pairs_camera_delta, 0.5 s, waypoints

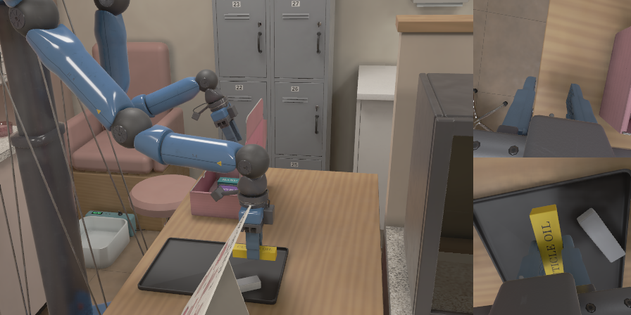R 42 215 1233, 4 93 37, -22 37 -90, 25. L -4 -59 1808, 43 87 25, -24 37 -89, 40. Base. Camera 730, -3 -93 -38

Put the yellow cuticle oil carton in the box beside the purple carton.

R: position x=-112 y=-93 z=+136 rotation rx=+0.2 ry=+1.1 rz=-0.2 grip=-2 | base forward=+0 left=+0 turn_left=+0.0
